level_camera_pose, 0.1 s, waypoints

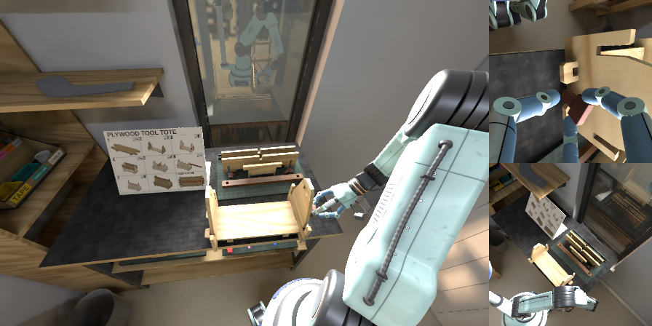R 286 606 329, -64 76 -14, -72 -52 46, 32, tips 0 -23 146, 22 12 147, -22 12 147. Base. Camera 696, 0 72 70, 100 0 0
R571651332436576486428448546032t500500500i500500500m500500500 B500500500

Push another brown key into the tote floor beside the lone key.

R570652329440578485421444525018i487498495m514498495
